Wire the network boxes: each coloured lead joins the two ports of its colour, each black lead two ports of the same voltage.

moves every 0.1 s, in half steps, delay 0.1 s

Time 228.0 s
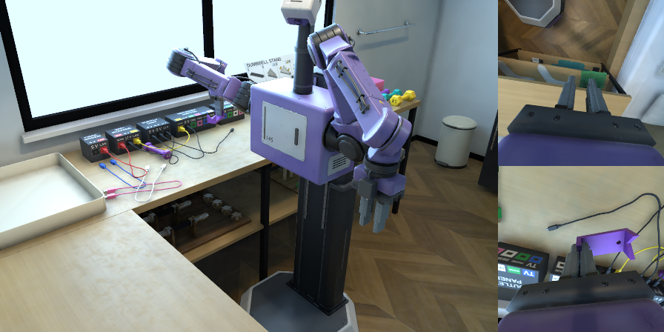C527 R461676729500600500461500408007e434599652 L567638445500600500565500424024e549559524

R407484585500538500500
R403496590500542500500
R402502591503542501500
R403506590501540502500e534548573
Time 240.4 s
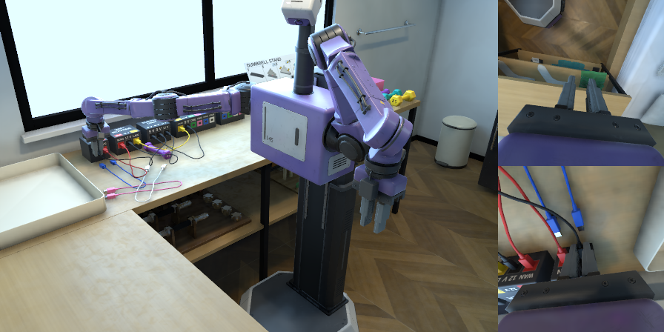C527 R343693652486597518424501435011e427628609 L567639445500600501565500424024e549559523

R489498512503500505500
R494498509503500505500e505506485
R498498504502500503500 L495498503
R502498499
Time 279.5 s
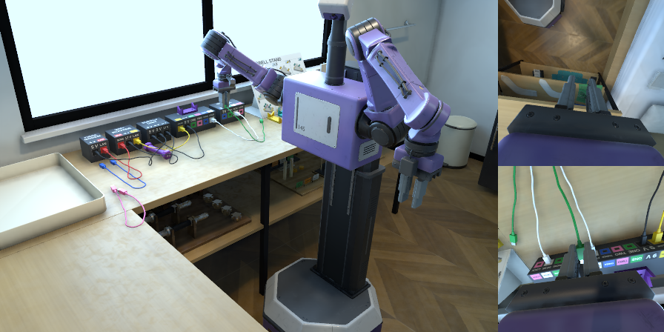C527 R465673740497600504421500438015e466585662 L595638470500600500564500423024e577559548

R387504430498492501500e492504441
R394516433
R414542449500494500500
R439570466
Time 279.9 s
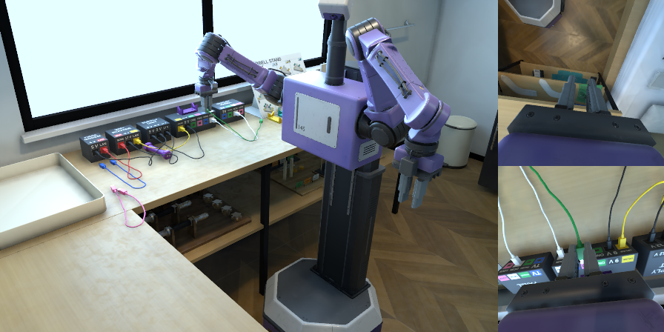C527 R446675728497600503424500435015e464586651 L595638470500600500564500423024e577559548

R467588486
R483592499e478544521
R487570513
R484542520
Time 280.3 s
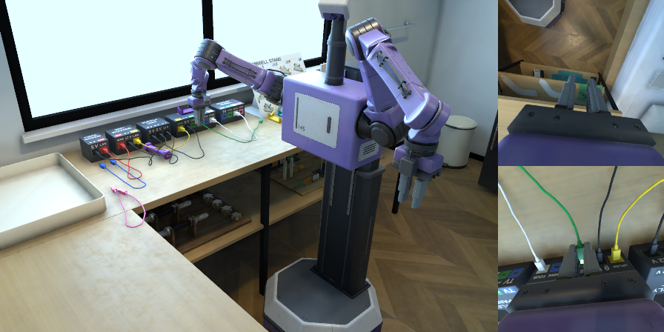C527 R439689725497600503424500434015e461592652 L595638470500600500564500423024e577559548

R486516519
hold
R499500503
hold
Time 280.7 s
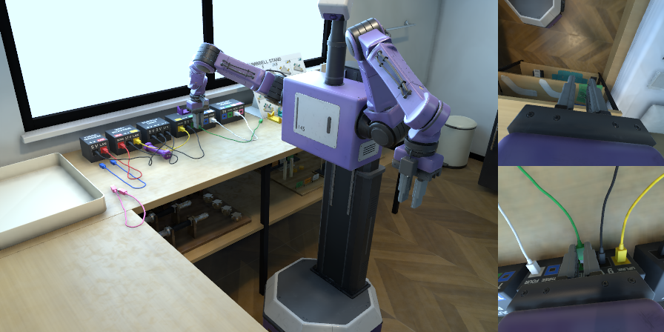C527 R437693728497600504424500435015e459596656 L595638470500600500564500423024e577559548

hold
hold
R495502503
R493502507
R489502512501500502500
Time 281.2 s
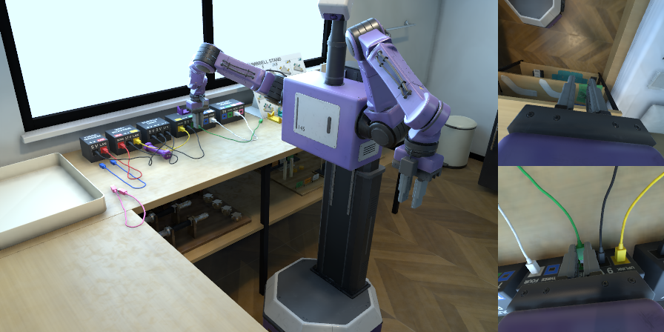C527 R437693728497600504424500435015e459596656 L595638470500600500564500423024e577559548

R487502516
R484500520
R483500521502500503500
R481500522
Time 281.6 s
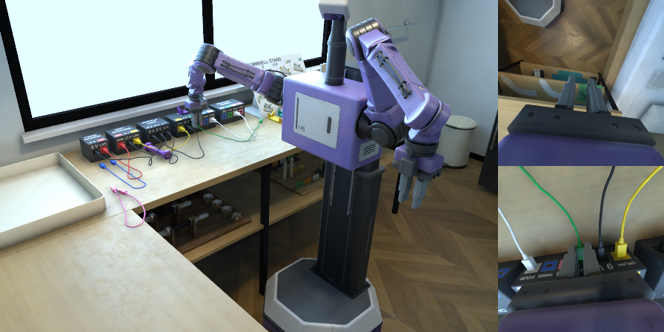C527 R435693730497600504425500434015e459597658 L595638470500600500564500423024e577559548

R479500523505500504500
R483500521
hold
R489500512
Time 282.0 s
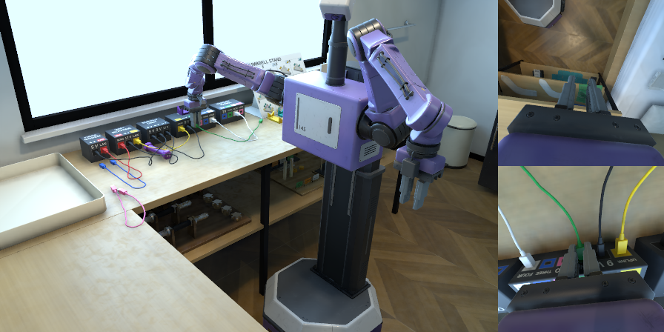C527 R434693731497600503425500434015e459598661 L595639469500600501564501423024e577559548

R493500507504500502500
R497500502501500502500
R501500497
hold
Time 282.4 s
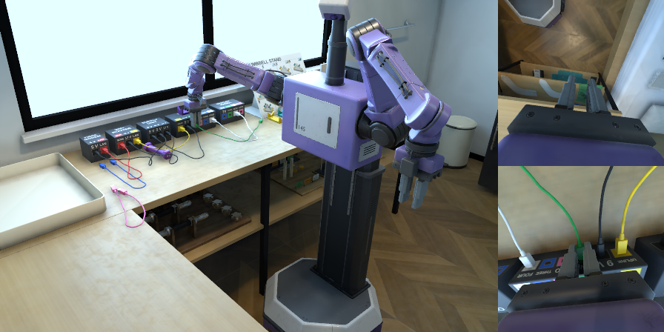C527 R434693731496600504425500434015e459598660 L595638470500600500564500423024e577559548

hold
hold
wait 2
R503500498499500498510
hold
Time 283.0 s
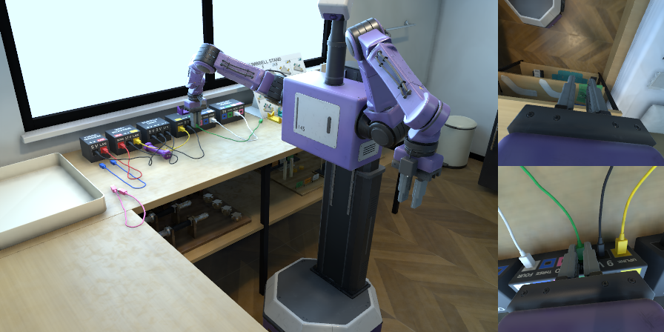C527 R434693731496600504425500434015e459597659 L595638470500600500564500423024e577559548

hold
hold
R502492499e499500491
R506476494
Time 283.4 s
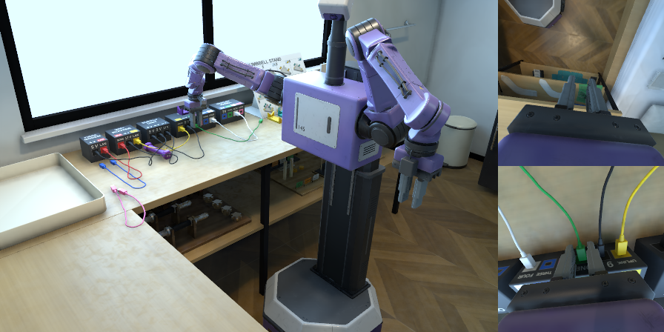C527 R434693731497600504425500434025e459597659 L595638470500600500564500423024e577559548

R519458492501504502500
R541442497501510502500
R568446515504520502500
R592466538504530502500e512480507
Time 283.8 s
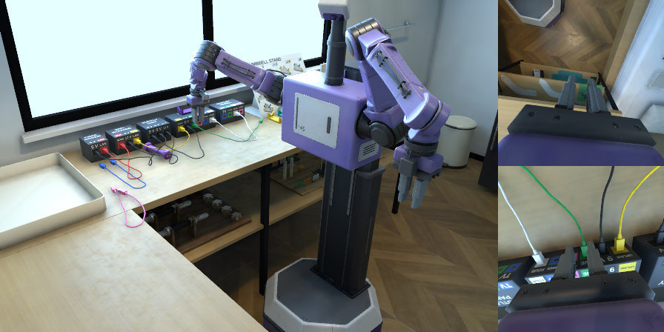C527 R438686730496600504423500437025e460594656 L595638470500600500564500423024e577559548

R607488557504538502505e506494527
R613500567504540502500e503502541
R614502569507542503500e505504547
R616500567508542502500e507506551
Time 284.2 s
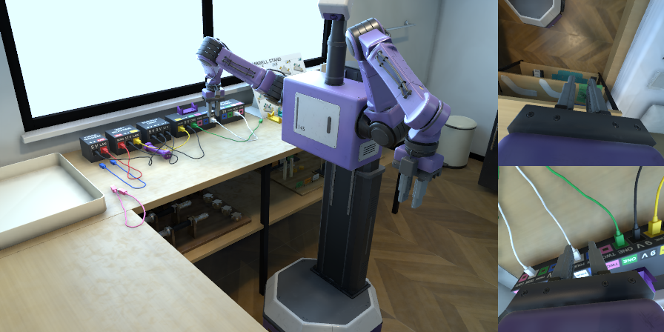C527 R457683740495600508411499455030e462591660 L595638470500600500564500423024e577559548

R618498566508542502500e509510554
R618498566507540500500e511514560
R618500566507540500500e511518564
R616500567507542500500e513522568
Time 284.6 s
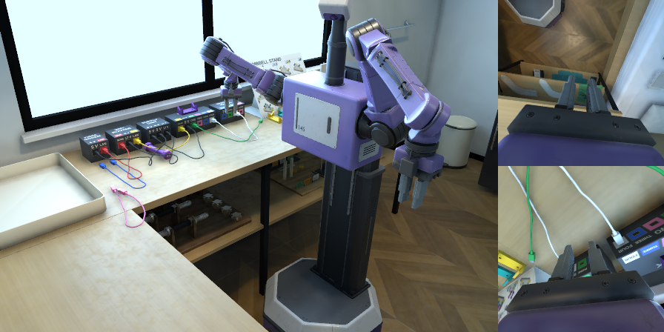C527 R477683752497599513402500479030e463593669 L595638470500600500564500423024e577559548

R616500567507542500500e517526570
R618500566507542500500e520530571
R614506564509540499500
R610516562508538497500
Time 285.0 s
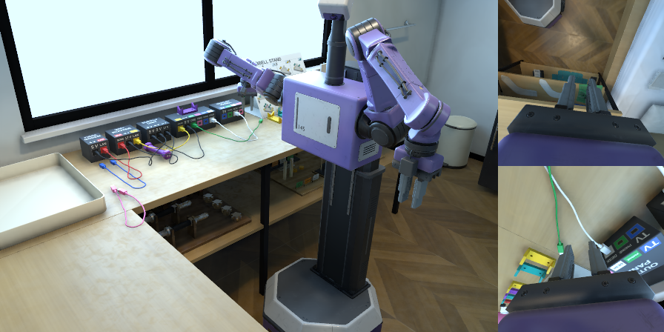C527 R497683765500598517400499505030e466597682 L595638470500600500564500423024e577559548

R585532549506530498500
R553540530504518499500
R522536512
R505522504502502499500
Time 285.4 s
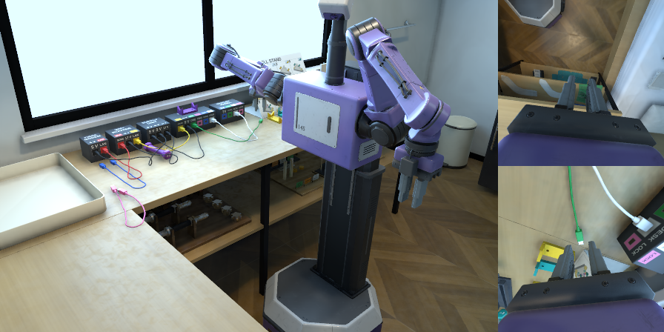C527 R511689773504598520402500521030e470604693 L595638470500600500564500423024e577559548

R500508500
hold
hold
R499512498
R499526498
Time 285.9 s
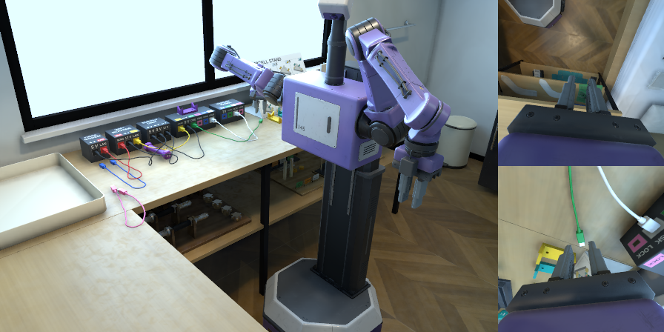C527 R511691773505598520402500522030e471605694 L595638470500600500564500423024e577559548

R499546498
R500554500500502500500
R502554499
R500544500
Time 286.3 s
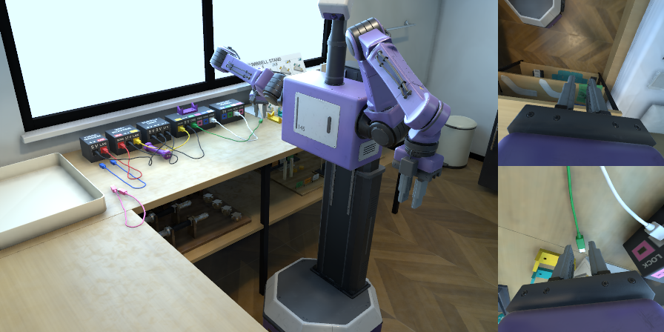C527 R511697773505598520402500522030e471607696 L595638470500600500564500423024e577559548

R500526500
R499512498
hold
hold
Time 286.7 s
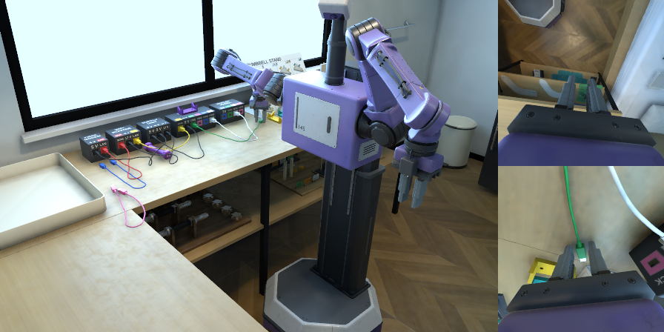C527 R511703773505598520403500523030e472609698 L595638470500600500564500423024e577559548

hold
R500498500500500500470
hold
hold
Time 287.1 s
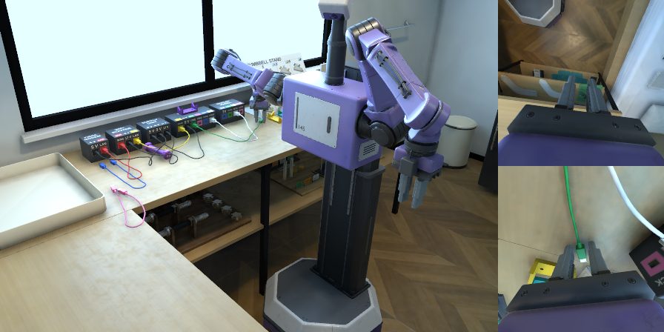C527 R511703773505598520403500523017e472609698 L595638470500600500564500423024e577559548

hold
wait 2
R500484500
R500462500
R500424500
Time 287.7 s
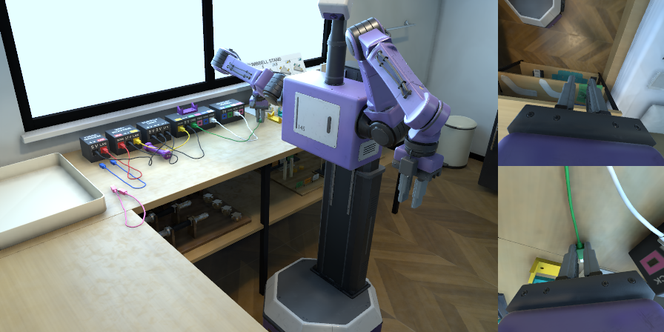C527 R511702773505598520403500523015e472609697 L595638470500600500564500423024e577559548

R496396498500496500500
R476388489500478500500
R454400480498456501500
R429434472498436501500
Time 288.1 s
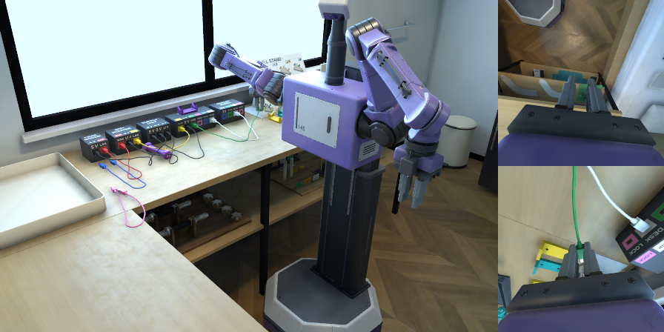C527 R509685772503598521401500516015e470603692 L595638470500600500564500423024e577559548

R417466468497424499500e483472452
R409492464499418498500
R409502464500416500500
R412516464498420501500
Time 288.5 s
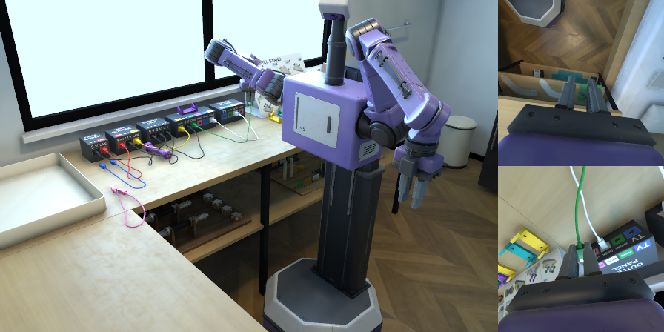C527 R495678766494598520405500470015e467597683 L595638470500600500564500423024e577559548

R421534468498428501500
R444560480498450501500
R466578496500474500500
R479568511
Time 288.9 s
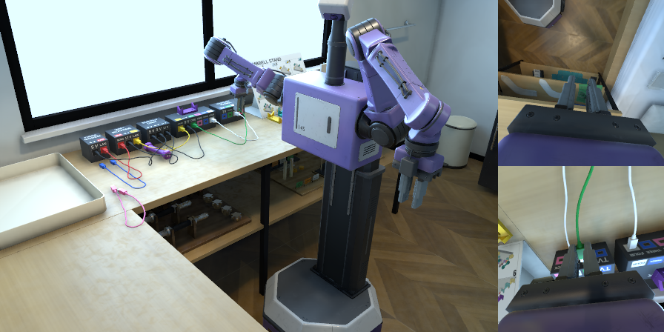C527 R482685761487598515423500436015e466594680 L595638470500600500564500423024e577559548

R483544521
R487518516
R494504509
R498500501
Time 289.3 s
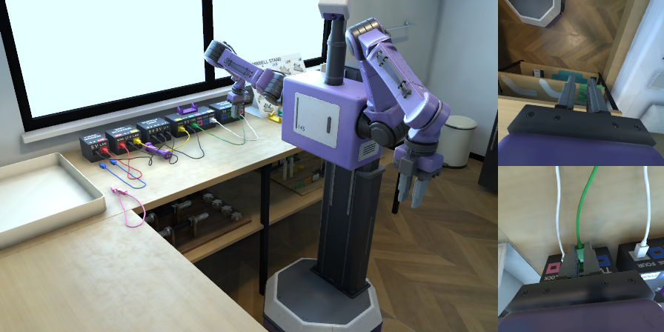C527 R479693763487598515424500435015e467598684 L595638470500600500564500423024e577559548

hold
hold
R498502504
R493502507
R489502512
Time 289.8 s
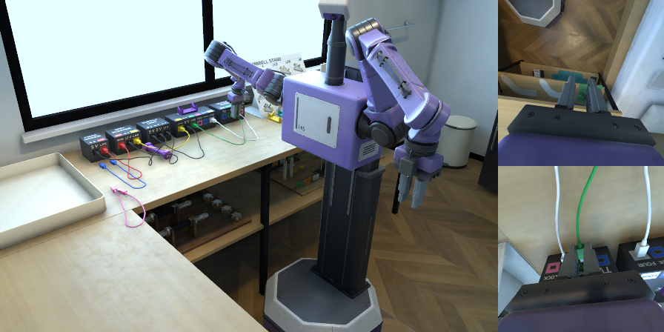C527 R479693764487598515424500435015e467599684 L595638470500600500564500423024e577559548

R487502516501500502500
R484500520
R483500521502498503500
R480500525504500502500
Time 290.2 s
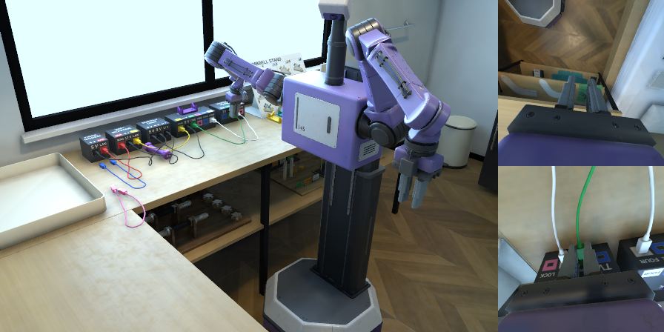C527 R477693766487598515424500435015e467600686 L595638470500600500564500423024e577559548

R480500525505500504500
R481500522e498510504
hold
R490500511504500502500
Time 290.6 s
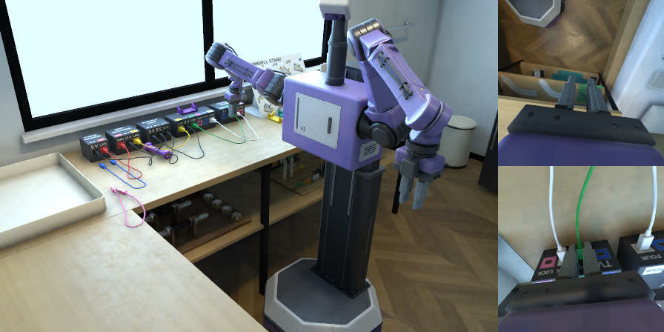C527 R476693767486598515425499434015e467601687 L595639469500600501564500423024e577559548

R494500506
R498500501503500501500
R502500496500500500500
hold
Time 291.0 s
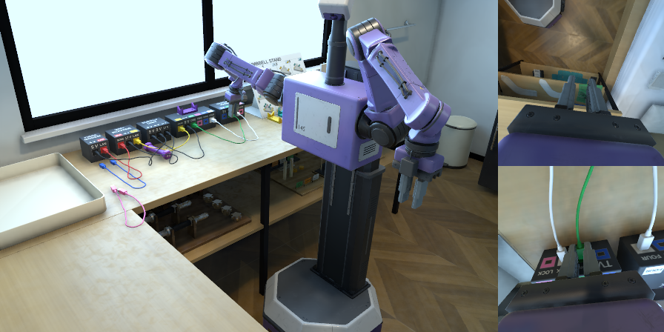C527 R475693767486598516425500434015e467601686 L595638470500600500564500423024e577559548

hold
hold
R504498495499500498510
hold
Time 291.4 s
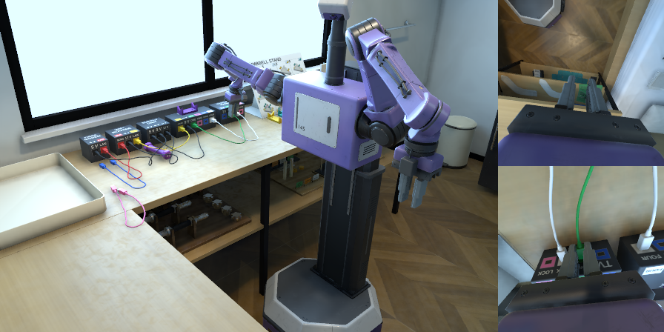C527 R476693767486598515425500434017e467601686 L595638470500600500564500423024e577559548

R502498499
hold
R500498500
R504486495
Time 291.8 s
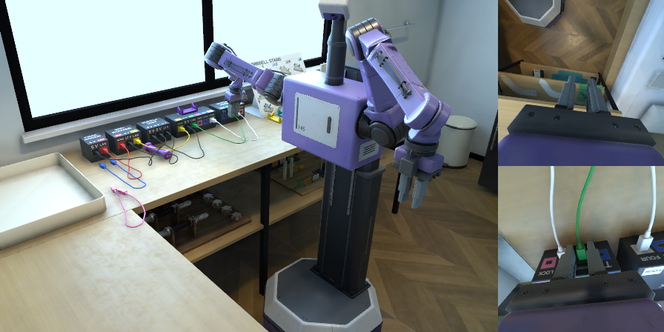C527 R476693767487598515425500434025e467601686 L595638470500600500564500423024e577559548

R507468486
R504450466500496500500
R493442442500488500500
R474456417497480499500
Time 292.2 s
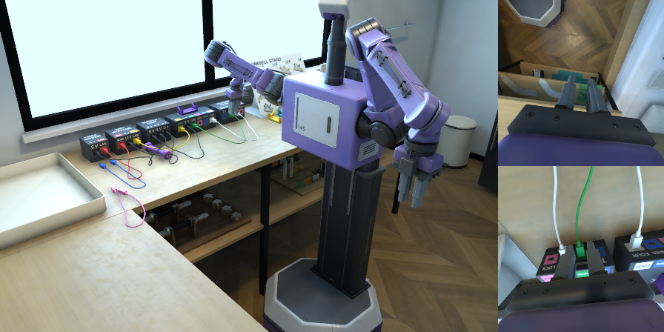C527 R477687764487598515425500433025e466598683 L595638470500600500564500423024e577559548

R455478395496472498500e482464411
R443494384495468496500
R438500380497464495500
R437502379497464495500
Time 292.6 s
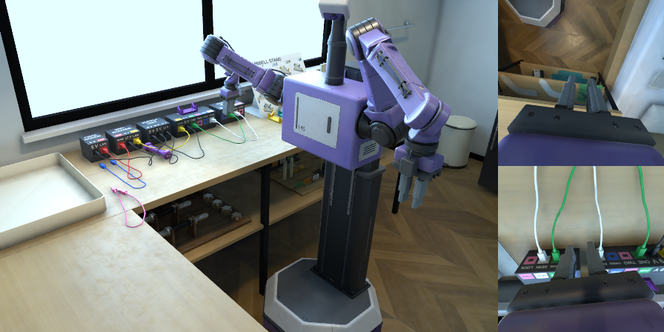C527 R469683746485598511437500422025e464591668 L595638470500600500564500423024e577559548

R439500377497464495500e501480396
R440500379497466495500e507484397
R440500379495466496495e511488400
R437502379495466496500e517488403
